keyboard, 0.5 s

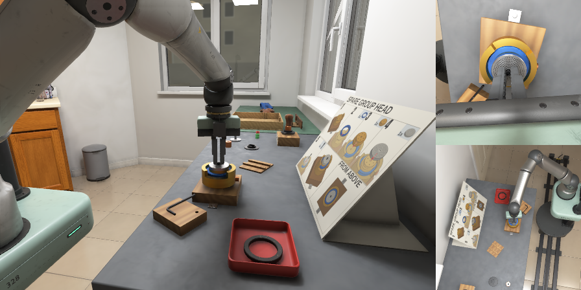R 2 225 631, 0 100 1, 100 0 6, 8. Base. Camera 326, 0 28 96, 100 0 0

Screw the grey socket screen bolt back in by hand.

> e59 x8
